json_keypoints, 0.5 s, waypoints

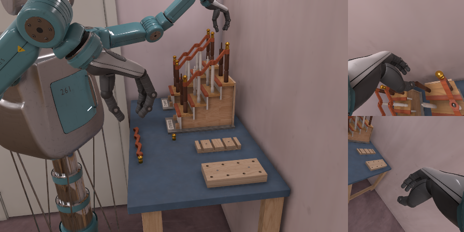R 550 -359 1361, 3 7 -100, 71 70 7, 25, tips 15 27 124, 24 67 126, 7 67 126. L 513 635 1365, 6 4 -100, -62 -78 -7, 32, tips 15 -23 124, 23 -70 125, 7 -70 126. Base. Camera 825 -829 1597, -33 84 -42, 94 35 -4
{"right": {"points": [546.4, -367.3, 1480.7, 533.9, -375.1, 1359.5, 566.1, -343.5, 1362.5], "thumb": [15.2, 26.8, 124.2], "index": [24.0, 66.8, 125.5], "middle": [6.7, 67.2, 125.6]}, "left": {"points": [506.1, 629.5, 1484.6, 497.5, 614.3, 1363.1, 529.5, 655.1, 1366.9], "thumb": [14.8, -23.2, 124.1], "index": [23.4, -70.5, 125.3], "middle": [6.6, -70.1, 125.6]}, "base": [0.0, 0.0, 0.000]}

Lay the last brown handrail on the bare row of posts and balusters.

{"right": {"points": [546.5, -367.0, 1480.6, 534.0, -374.9, 1359.4, 566.2, -343.2, 1362.5], "thumb": [15.2, 26.9, 124.2], "index": [23.6, 67.1, 125.1], "middle": [6.7, 67.1, 125.6]}, "left": {"points": [512.8, 528.2, 1456.3, 500.9, 520.2, 1334.3, 546.5, 545.3, 1339.5], "thumb": [14.9, -23.0, 124.1], "index": [23.4, -70.6, 125.2], "middle": [6.6, -70.4, 125.5]}, "base": [0.0, 0.1, 0.000]}
